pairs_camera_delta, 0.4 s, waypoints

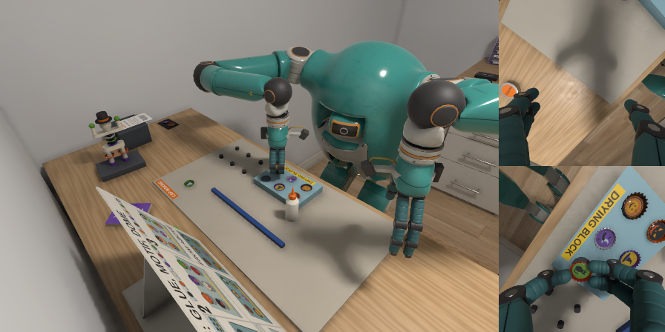R 84 4 862, 6 80 59, -11 59 -80, 22, tips 0 -22 129, 12 16 131, -12 16 130. L 281 101 559, 6 81 59, 24 -58 78, 126, tips 0 73 146, 12 -71 147, -12 -71 147. Base. Camera 557, -5 -81 -59

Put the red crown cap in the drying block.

R: position x=+1 y=+14 z=+8 rotation rx=+0.5 ry=+0.1 rz=+0.2 grip=-15 thumb thumb_x=+0 thumb_y=+3 thumb_z=-2 index index_x=+0 index_y=-3 index_z=-1 middle middle_x=+0 middle_y=-2 middle_z=-1 | L: position x=+0 y=+0 z=-1 thumb thumb_x=+0 thumb_y=+0 thumb_z=+0 index index_x=+0 index_y=+0 index_z=+0 middle middle_x=+0 middle_y=+0 middle_z=+0 | base forward=+0 left=+0 turn_left=+0.0
